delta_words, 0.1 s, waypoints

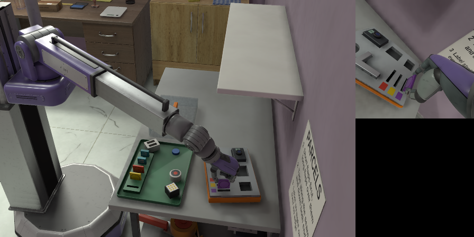R 169 908 871, -1 100 0, 100 1 3, 18, tips 15 18 122, 15 70 123, 7 32 70, -7 29 64, -17 31 57. Base. Camera 997, 0 59 80, 100 0 0

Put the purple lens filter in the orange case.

R right 1 down 7 tipaway 0 close 15t502522495i503477495m500500500r500500498l500500501
